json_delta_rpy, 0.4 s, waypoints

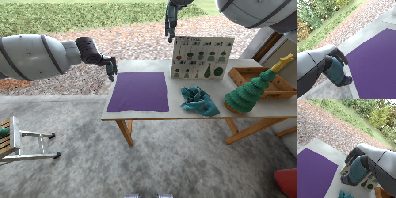R 761 -101 369, 0 1 -100, 100 -1 0, 50, tips 21 23 153, 30 93 155, 5 93 154. L 766 233 125, 0 1 -100, -100 2 0, 50, tips 21 -23 153, 29 -93 155, 6 -93 155. Base. Head 0 52. Camera 218 0 564, 62 0 -78, 0 -100 0

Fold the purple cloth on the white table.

{"right": {"position": {"x": -2.7, "y": 1.6, "z": -139.7}, "thumb": {"thumb_x": 0.0, "thumb_y": -0.4, "thumb_z": 0.0}, "index": {"index_x": 0.0, "index_y": -0.4, "index_z": 0.7}, "middle": {"middle_x": 0.0, "middle_y": -0.1, "middle_z": 0.0}}, "left": {"position": {"x": -5.0, "y": 3.9, "z": -52.9}, "thumb": {"thumb_x": 0.1, "thumb_y": 0.3, "thumb_z": 0.0}, "index": {"index_x": 0.0, "index_y": -0.1, "index_z": 0.0}, "middle": {"middle_x": 0.0, "middle_y": -0.1, "middle_z": 0.0}}, "base": {"forward": -0.1, "left": -0.2, "turn_left": 0.0}}
